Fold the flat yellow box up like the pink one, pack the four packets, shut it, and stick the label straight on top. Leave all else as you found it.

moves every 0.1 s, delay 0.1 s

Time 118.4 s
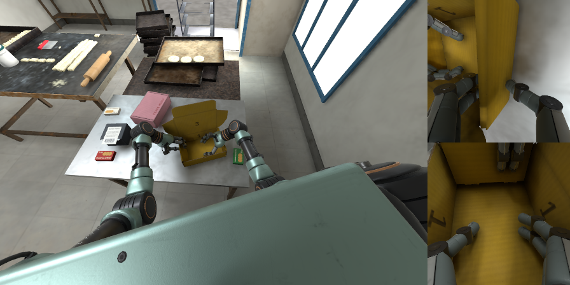C559 R488678346428570495483490598060t500461645i512538647m488538646e551626274 L455675345552584514419554478023t500518643i512478645m488478645e442619260

Rt500502502 Lt500495499i500508498m500508498
L498502500499499501500t500494499i500508499m500508499
Rm500497501 Lt500493498i500508498m500507498
Lt500493498i500508498m500508498
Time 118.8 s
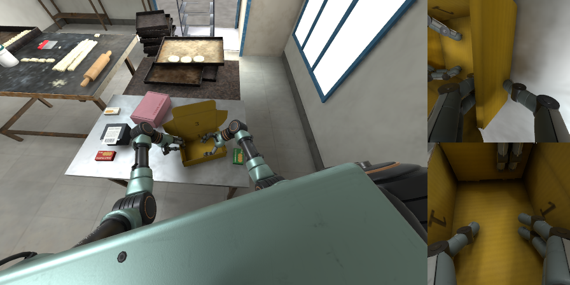C559 R488678346428570495483490598060t500461646i512538647m488538646e551626274 L454675344551585514418553477014t500515643i512483645m488483645e442619259

Lt500492498i500509498m500509498
Lt500491497i500509497m500509497
Lt500490497i500510497m500510497
L499501501t500489496i500511497m500511497
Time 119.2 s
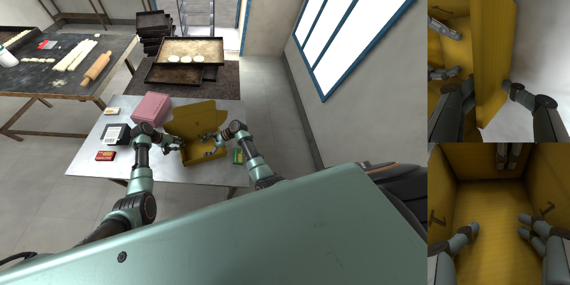C559 R488678346428570495483490598060t500461646i512538647m488538647e552626274 L454675344551585514418553477010t500513643i512485645m488485645e442619259

Rt500502500m500498500 Lt500488495i500512496m500512496
Lt500487495i500513496m500513496
Lt500486494i500513495m500513495
Lt500485494i500514495m500514495
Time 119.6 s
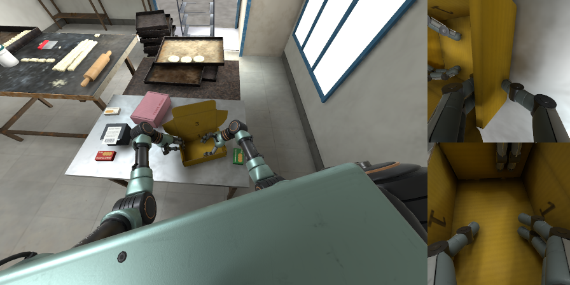C559 R488678346428570495483490598060t500461645i512538647m488538647e552626274 L454675344551585514418553477008t500512644i512487645m488486645e442619259

R501515498502500498500 Lt500484493i500515494m500515494
hold
hold
Rm500499500
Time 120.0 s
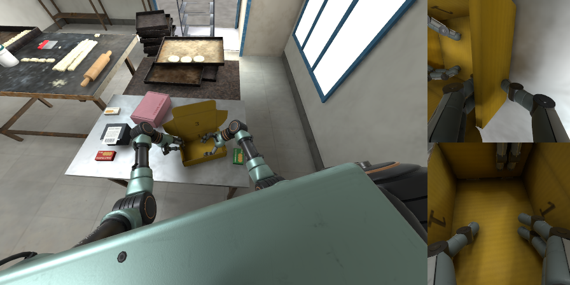C559 R488678346429570495483490598060t500460645i512538647m488538647e552626274 L454675344551585514418553477007t500511644i512487645m488487645e442619259

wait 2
R501503498 Lt500487494i500512495m500512495
R501491498 Lt500490496i500510496m500510496
R501478498502501499500 Lt500492497i500509497m500509497
R501466498502501500500t500499500m500500501 Lt500494498i500508497m500508497
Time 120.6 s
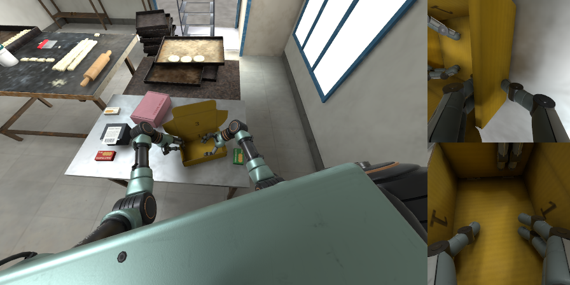C560 R489677345430571495483490598058t500462646i512538647m488537647e552627272 L454675344551585514418553477007t500511644i512487645m488487645e442619258

R501462497m500501500 Lt500495498m500507497
R499461497500500501500 Li500507498m500507498
R491466489497498507500 Lt500495499m500506498
R482473479495496513500 Lt500496499i500506498
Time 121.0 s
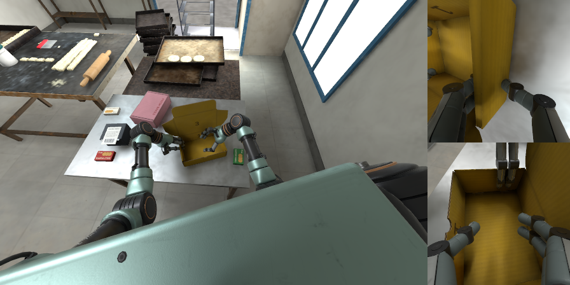C560 R489663344430571497484488598059t500462646i512538647m488538647e552627270 L454675344551585514418553477008t500512644i512487646m488487646e442619258

R473483467492495519500
R468491461490494523500
R465495459489494525500
R466496460490494524500
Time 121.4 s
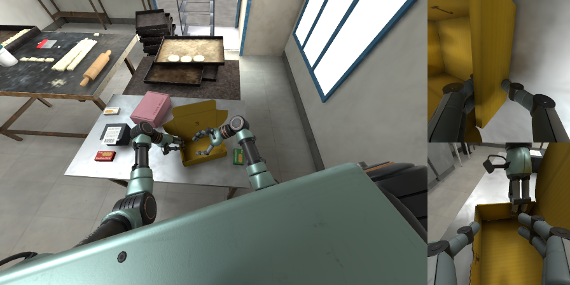C560 R481655335418556488481493598059t500461646i512538647m488538647e551628264 L454675344551585514418553477008t500512644i512487646m488487646e442619258

R469497464491495522500 Lm500506498
R474497469492495518500
R485497482495497511500
R495498493 Lt500497499
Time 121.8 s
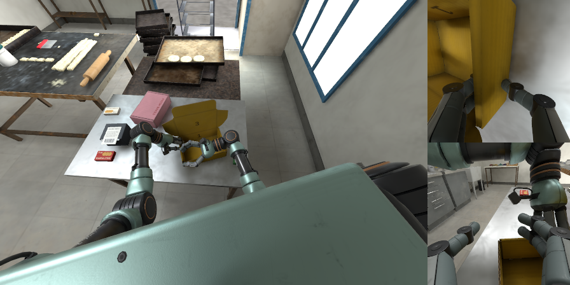C560 R467653319406524476475499597059t500461646i512538647m488538647e545628258 L454675344551585514418553477008t500512644i512487646m488487646e442619258

hold
hold
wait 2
R500501500
hold
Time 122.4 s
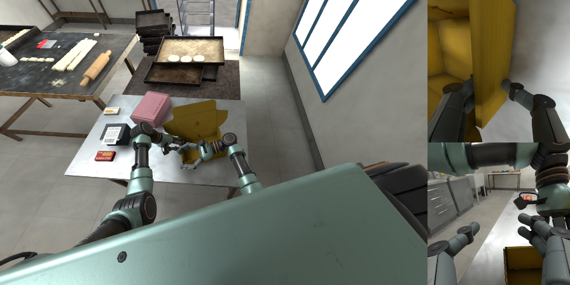C560 R465652316405517473473500596059t500461646i512538647m488538647e544628257 L454675344551585514418553477008t500512644i512487646m488487646e442619258

hold
hold
R501504499 Lt500491497i500511496m500510496
R501509500 Lt500484493i500516493m500516493
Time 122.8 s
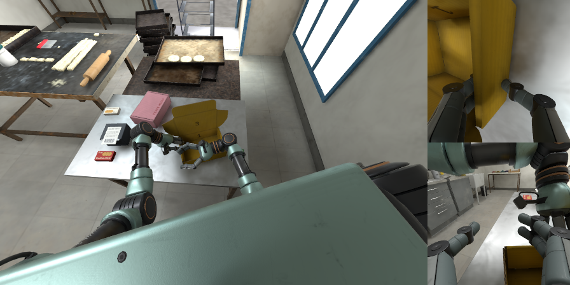C560 R465653316405518473473500596059t500461646i512538647m488538647e544628257 L454675344551585514418553477008t500512644i512487646m488487646e442619258

R501513500
R501512500 Lt500484492i500517492m500517493
R501509499 Lt500484493
R501506499 L501500499
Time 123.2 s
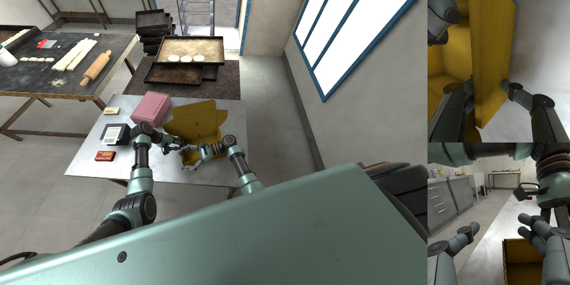C560 R465658317405517473473500596059t500461646i512538647m488538647e544628259 L454675344551585514418553477006t500511644i512488646m488488646e442619258

R500504499
R500505499
R500504500
R500504500
